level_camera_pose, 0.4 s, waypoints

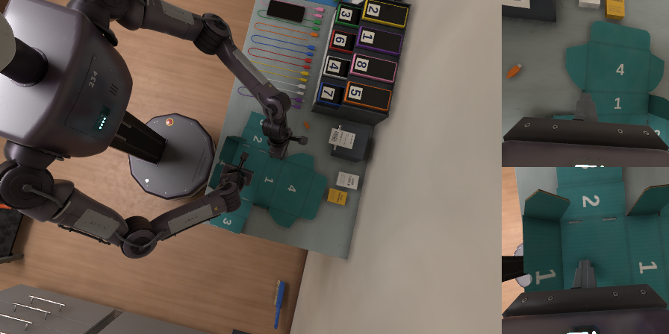R -44 1229 138, 13 93 36, 94 0 -34, 0. L 121 1174 184, 24 93 -26, -36 -16 -92, 0. Base. Camera 1246, -1 99 11, 100 1 0
R489807285513593536594500466000 L530794296524593474464484408000 B500500500

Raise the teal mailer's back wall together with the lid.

R489809284513593535594500466000 L523791298528592472463483409000
